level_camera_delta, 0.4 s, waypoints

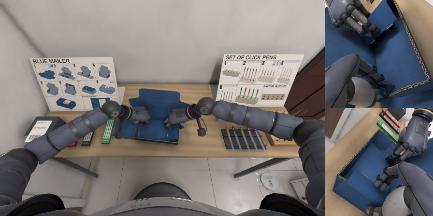R 63 616 323, -3 100 9, -100 -3 7, 37, tips 16 17 125, 23 70 124, 6 69 123, -10 40 59, -21 40 53. L -104 628 360, -4 96 27, -99 0 -15, 0, tips 13 -40 124, 23 -52 125, 6 -51 126, -10 -43 55, -22 -42 51. Base. Head 0 54. Camera 670, 0 81 58, 100 0 0

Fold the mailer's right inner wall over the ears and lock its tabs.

R504508502500500496486t500509499i500499501m500501501r500501503l500499503 L497502501499507500500t501467482i496517491m499508496r500501501l500500500 B500500500
